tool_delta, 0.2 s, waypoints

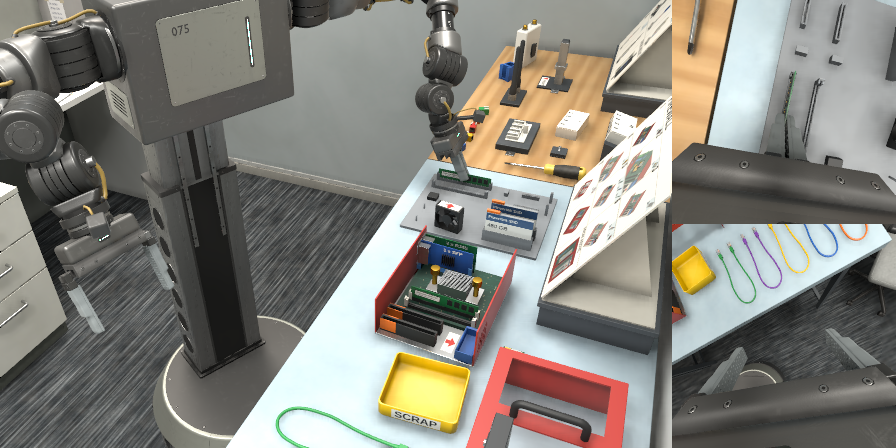R -321 624 690, 35 88 -31, -66 0 -75, 110. L 291 821 1347, 38 91 -19, -44 0 -90, 2. Base. Camera 857, -2 58 81, 100 3 0

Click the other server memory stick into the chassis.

R500500500 L512506477500500500498 B500500500
